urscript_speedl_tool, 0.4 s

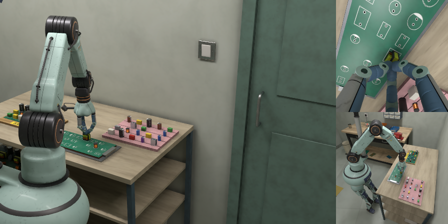R -368 858 1742, 0 100 1, 48 -1 88, 0, tips 0 -6 147, 5 3 145, -6 3 145. Base. Camera 918, 0 40 92, 100 -1 0

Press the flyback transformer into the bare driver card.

speedl(in_tool([0.001, 0.000, -0.055, 0.00, 0.00, 0.00]), a=5)
rq_move(188)
set_thumb([0.000, 0.006, -0.005])
set_index([-0.006, -0.004, -0.008])
set_middle([0.006, -0.004, -0.008])
set_base([0.000, 0.000, 0.000])
